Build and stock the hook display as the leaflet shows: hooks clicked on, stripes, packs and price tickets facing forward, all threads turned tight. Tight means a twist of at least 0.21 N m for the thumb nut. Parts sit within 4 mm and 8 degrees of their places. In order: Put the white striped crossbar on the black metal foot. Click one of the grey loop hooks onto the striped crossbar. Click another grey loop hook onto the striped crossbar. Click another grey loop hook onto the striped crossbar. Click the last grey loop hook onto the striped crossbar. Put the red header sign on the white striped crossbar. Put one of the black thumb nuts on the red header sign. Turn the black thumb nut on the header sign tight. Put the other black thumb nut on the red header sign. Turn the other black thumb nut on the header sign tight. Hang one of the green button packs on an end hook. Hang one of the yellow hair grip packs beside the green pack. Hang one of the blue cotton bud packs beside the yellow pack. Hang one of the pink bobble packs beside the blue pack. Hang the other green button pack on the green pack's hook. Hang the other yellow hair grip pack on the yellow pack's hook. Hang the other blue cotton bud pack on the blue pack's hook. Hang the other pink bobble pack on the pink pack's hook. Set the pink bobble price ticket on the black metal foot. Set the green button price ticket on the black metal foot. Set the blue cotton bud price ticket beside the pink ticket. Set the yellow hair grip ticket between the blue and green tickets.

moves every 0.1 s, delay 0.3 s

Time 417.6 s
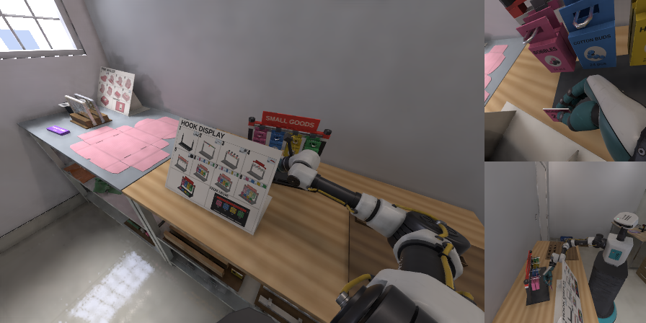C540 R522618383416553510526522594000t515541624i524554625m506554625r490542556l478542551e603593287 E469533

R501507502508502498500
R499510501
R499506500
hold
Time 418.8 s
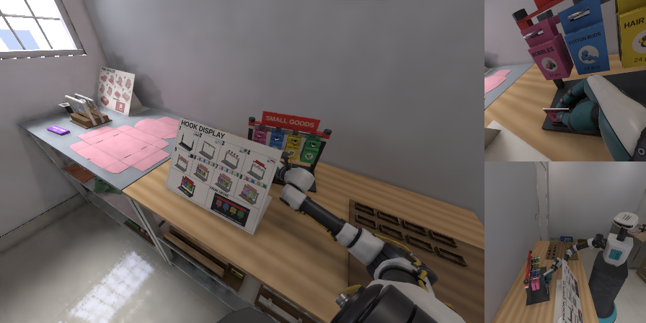C540 R524623387419551530533497594000t515541624i524554625m506554625r490542556l478542551e597609280 E469533

R499504499
R500502499
hold
hold
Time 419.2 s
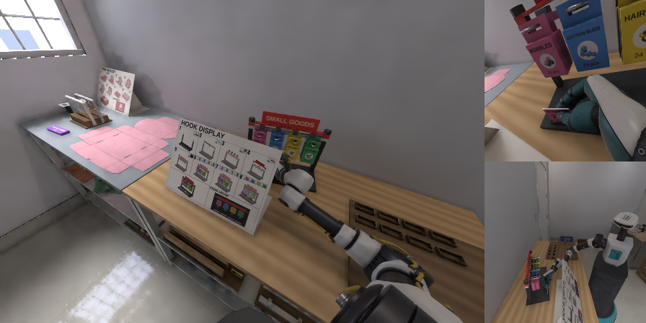C540 R524625387419551529533497594000t515541624i524554625m506554625r490542556l478542551e595611280 E469533

hold
Rt501507498i499496499m500497499
Rt500501500i500499500m500499500
Rt500498500i500502500m500502500
Rt500496500i500504500m500504500
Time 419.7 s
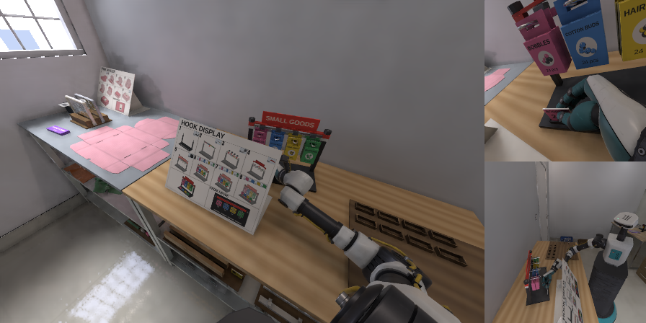C540 R524626388419551530533497594000t515541625i524554625m506554625r490542556l478542551e595611280 E469533

Rt500492499i500509500m500508499r500499502l500499501
Rt500492500i500507500m500507500r500497503l501497503
Rt500495500i500504500m500503500r500499506l501498505
Rr500499504
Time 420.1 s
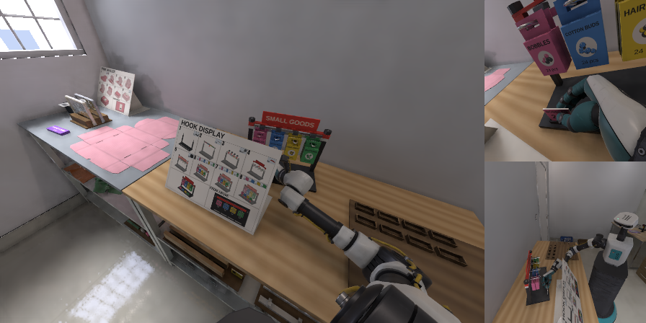C540 R524626388419551530533497594007t515536625i524558626m506558625r490542556l478542551e595611280 E469533

R499492498r500500503l500500502
R499481499r500500502l500500503
R496473496497496500500r500500502
R490472491493491500500r500500502l500500503
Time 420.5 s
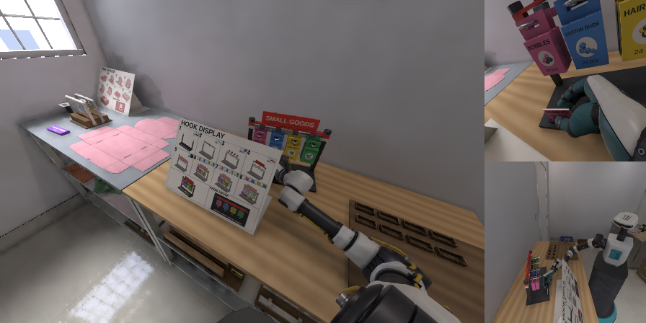C540 R524625387419551530533497594015t515531625i524562626m506562625r490540562l479539556e596610280 E469533

R487477487490487500500r500500502
R487483486488485500500r500500502
R488487487487484500500r500500502
R491488487488484500500
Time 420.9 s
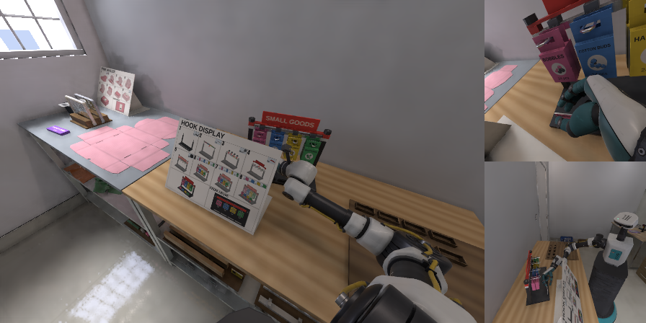C540 R521615384416552516522505597015t515531625i524562626m506561625r490540564l478539559e603595286 E469533

R497488485489484500500
R501489485490485500500
R504486481490483498500
R508481473491479495500
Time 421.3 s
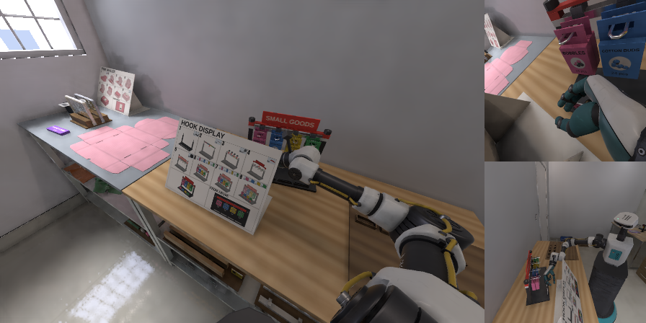C540 R518611378416553488500523597015t515531625i524562626m506561625r490540566l478539559e605580292 E469533

R511481472496478492500
R511487478502480491500
R511495488506484491500
R511500497508489492500
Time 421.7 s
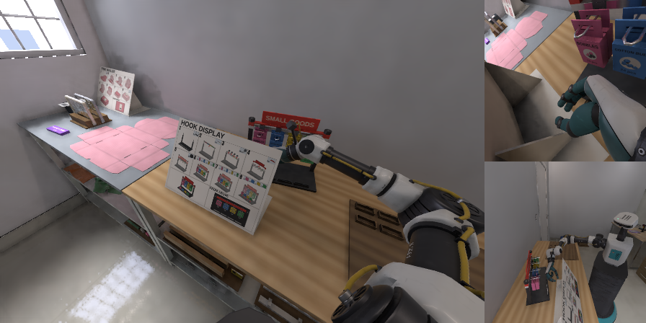C540 R521605368427555460476534591015t515531625i524562626m506561625r490540566l478539559e605570294 E469533

R508502501507494494500
R504501501504497497500
hold
hold
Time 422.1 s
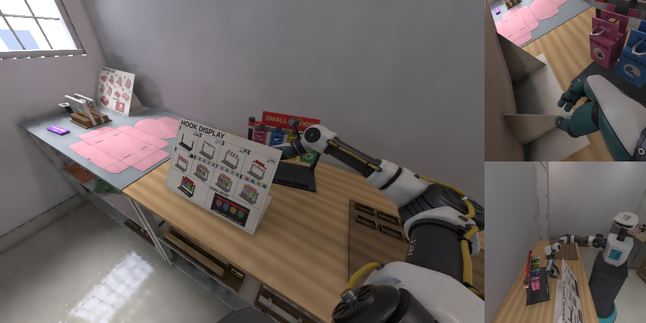C540 R526605365441566454464529589015t515531625i524562626m506561625r490540566l478539559e605571295 E469533

hold
B500500498
B499500492
B498501482
B498502472
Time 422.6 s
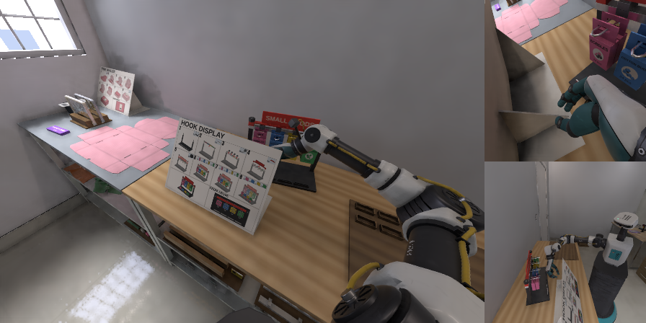C540 R526606365442567454463528589015t515531625i524562626m506561625r490540566l478539559e605572295 E469533

R500497497 B497502463
B497502456
B496502447
B495503440
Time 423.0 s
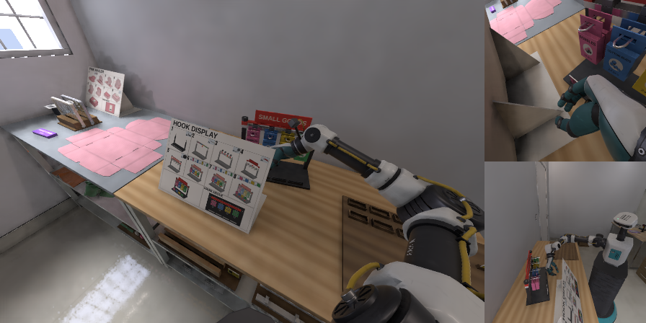C540 R526606365442567454463528589015t515531625i524562626m506561625r490540566l478539559e606571293 E469533

B495503434
B494503428
B494504426
B494504422
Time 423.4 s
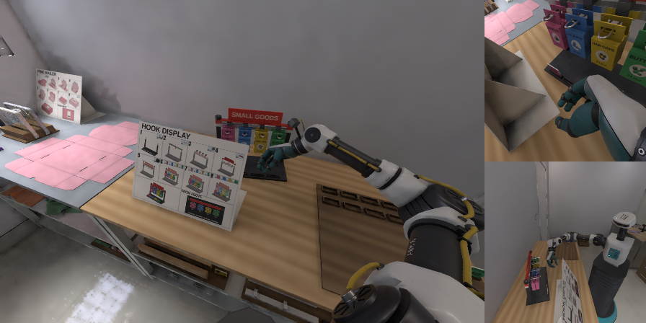C540 R526606365442567454463528589015t515531625i524562626m506561625r490540566l478539559e607571291 E469533

B494504420
B494504420
B494504421
B494504421
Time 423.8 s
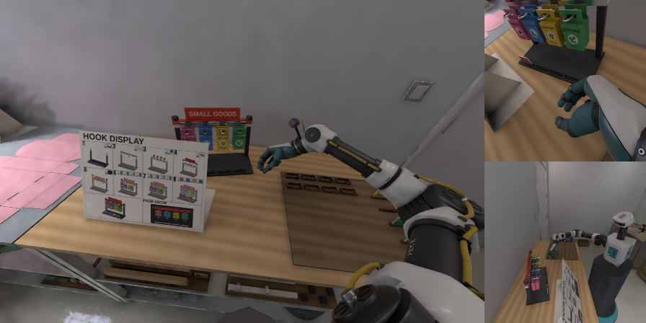C540 R526605365442567454463528589015t515531625i524562626m506561625r490540566l478539559e607571291 E469533

B494504424
B494503430
B495503435
B495503439
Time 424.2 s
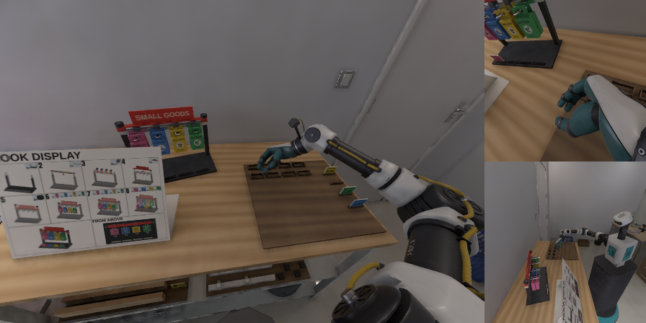C540 R526606365442567454463528589015t515531625i524562626m506561625r490540566l478539559e607571292 E469533

B496503446
B496502455
B497502462
B498501471
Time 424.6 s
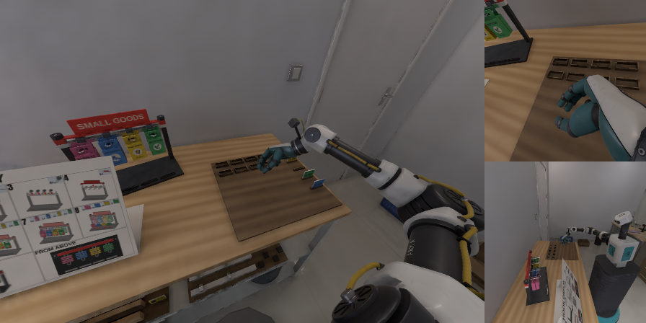C540 R526606365442567454463528589015t515531625i524562626m506561625r490540566l478539559e606571293 E469533

B499501480
B499500491
hold
hold
